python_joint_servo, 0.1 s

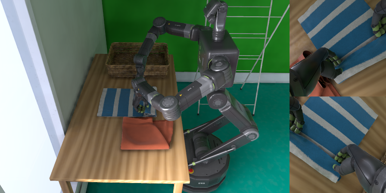R joints 96 30 -118 94 95 -58 62, 420 -94 42, -62 10 -78, 79 7 -61, 15, tips 15 32 124, 21 62 125, 4 62 125, -13 63 121, -27 65 110. L joints 72 34 -84 95 76 -80 60, 420 95 41, -61 -9 -78, -79 8 61, 15, tips 15 -32 124, 21 -62 125, 4 -62 125, -13 -63 122, -27 -65 109. Torso joints 271. Base. Camera 403 1298 1080, 1 -78 -62, -100 -2 0
right.servo_j([1.672, 0.517, -2.058, 1.649, 1.654, -1.005, 1.084])
right.gripper.move(0.015)
right.move_thumb(0.015, 0.032, 0.124)
right.move_index(0.021, 0.062, 0.125)
right.move_middle(0.004, 0.062, 0.125)
right.move_ring(-0.013, 0.063, 0.121)
right.move_little(-0.027, 0.065, 0.110)
left.servo_j([1.254, 0.590, -1.468, 1.650, 1.326, -1.390, 1.040])
left.gripper.move(0.015)
left.move_thumb(0.015, -0.032, 0.124)
left.move_index(0.021, -0.062, 0.125)
left.move_middle(0.004, -0.062, 0.125)
left.move_ring(-0.013, -0.063, 0.122)
left.move_little(-0.027, -0.065, 0.109)
torso.move(0.271)
base.move(0.000, 0.000, 0.000)

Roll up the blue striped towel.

right.servo_j([1.671, 0.517, -2.057, 1.647, 1.655, -1.005, 1.082])
right.gripper.move(0.019)
right.move_thumb(0.015, 0.030, 0.124)
right.move_index(0.021, 0.064, 0.125)
right.move_middle(0.004, 0.064, 0.125)
right.move_ring(-0.013, 0.064, 0.121)
right.move_little(-0.027, 0.067, 0.110)
left.servo_j([1.256, 0.590, -1.467, 1.649, 1.327, -1.392, 1.039])
left.gripper.move(0.019)
left.move_thumb(0.015, -0.029, 0.124)
left.move_index(0.021, -0.063, 0.125)
left.move_middle(0.004, -0.063, 0.125)
left.move_ring(-0.013, -0.064, 0.122)
left.move_little(-0.027, -0.066, 0.109)
